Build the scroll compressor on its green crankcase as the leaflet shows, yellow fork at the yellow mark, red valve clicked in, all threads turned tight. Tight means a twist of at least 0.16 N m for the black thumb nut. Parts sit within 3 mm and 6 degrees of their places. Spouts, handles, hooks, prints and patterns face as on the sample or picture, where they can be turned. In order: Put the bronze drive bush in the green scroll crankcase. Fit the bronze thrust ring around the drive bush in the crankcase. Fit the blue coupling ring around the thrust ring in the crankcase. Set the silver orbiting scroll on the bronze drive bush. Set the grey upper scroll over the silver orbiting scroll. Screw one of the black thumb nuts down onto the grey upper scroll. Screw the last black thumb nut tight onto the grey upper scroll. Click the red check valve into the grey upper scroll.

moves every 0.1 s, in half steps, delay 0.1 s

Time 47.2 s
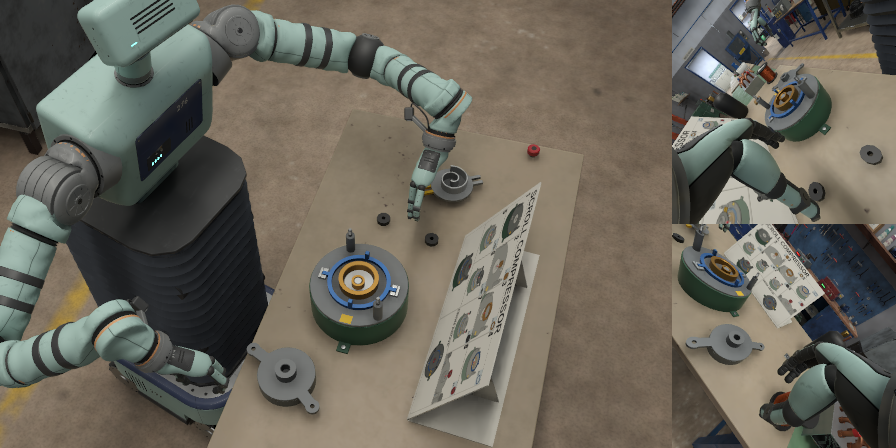C552 R433800401500600500599500488040t513513604i518566605m503565605e344788407 L532811509500600500539500592081t512508604i517413605m503413605e504786587

L547514582500504500500
L549514581501506499500
L546518578501506499500
L542522571501506499500
L531526554503504500500
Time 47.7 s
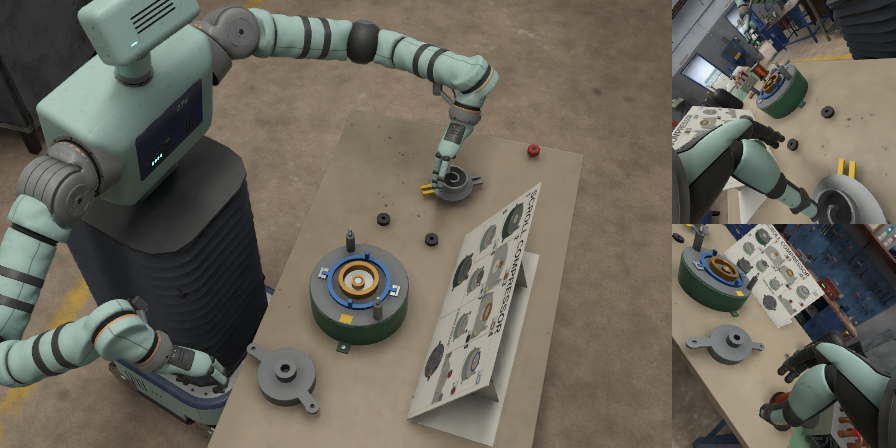C552 R433800401500600500599500488040t513513604i518566605m503565605e345788407 L546816531500600499543501590081t512508604i517413605m503413605e502783595

L518524533
L507514516501502499500
hold
hold
hold
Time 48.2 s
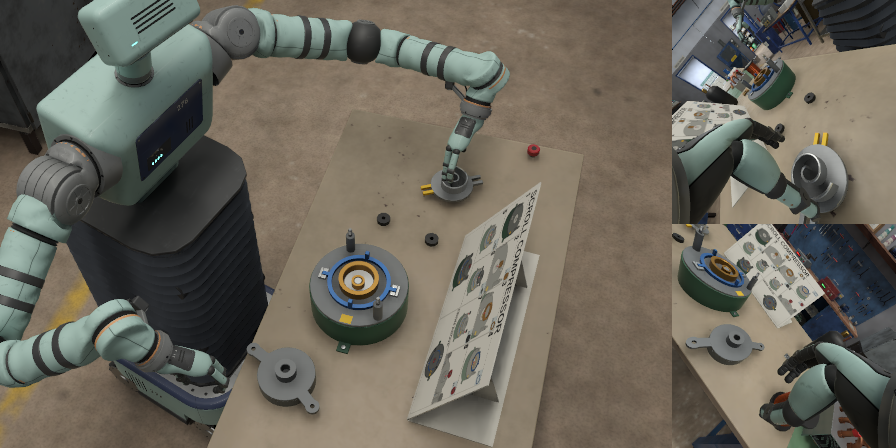C552 R433800401500600500599500488040t513513604i518566605m503565605e345788407 L551822539500600500546500589081t512508604i517413605m503413605e502784595

hold
hold
L497498497
hold
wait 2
L499514501t500499501i500502501
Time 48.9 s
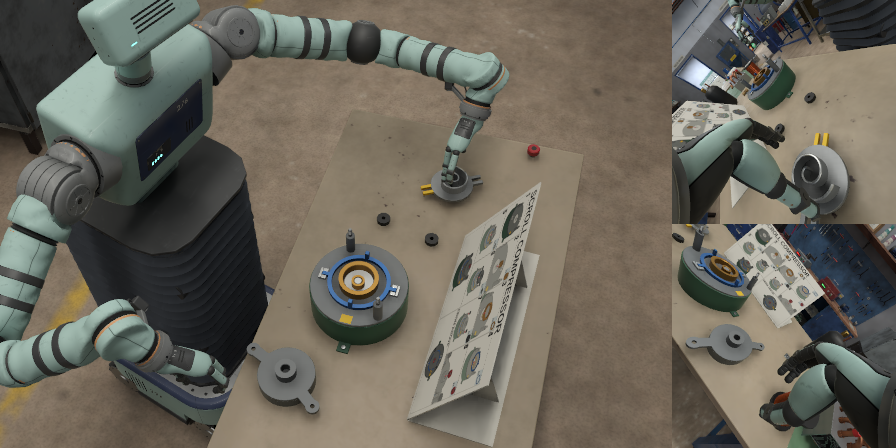C552 R433800401500600500599500488040t513513604i518566605m503565605e345788407 L551822538500600500546500589081t512508604i517413605m503413605e502784595

L499532501t500495501m500501500
L500540500t500498500i500501500m500502500
L500542503t500498501m500501500
L499534501500500500500t500494501i500501500m500502500
L499522501t500501500i501498499m500499500
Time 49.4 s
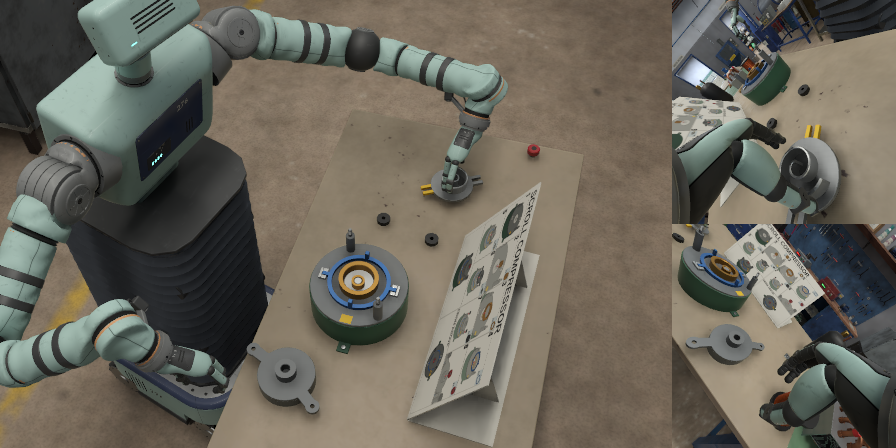C552 R433800401500600500599500488040t513513604i518566605m503565605e345788407 L551831539500600500546500589076t513505605i517417606m503415605e501788592

L497510500t500497500m500501500
L497502500t500494501i500499500m500502500
hold
Lm500502500
L499496501t500493500i500501500m500502500
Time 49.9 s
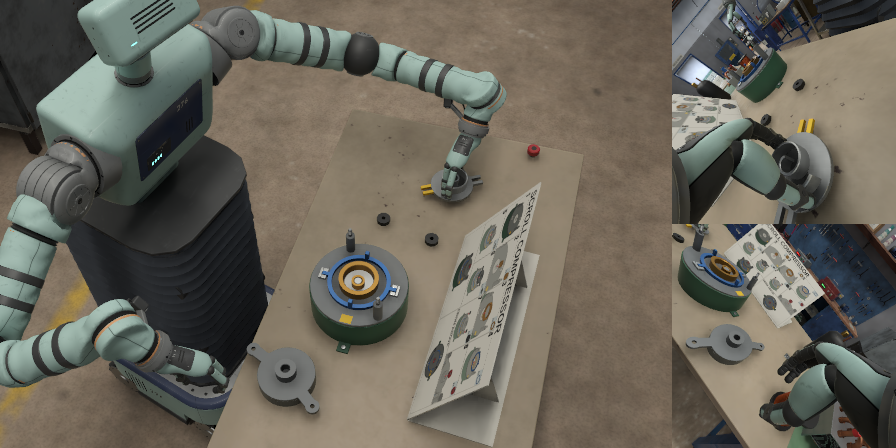C552 R433800401500600500599500488040t513513604i518566605m503565605e345788407 L551835539500600500546500589069t513500606i517419607m503416605e501789591

Lt501486500i500507501m500505500
Lt501480499i500511501m500506500
hold
Lt501481498i500512500m500506500
Li500513500m500506500
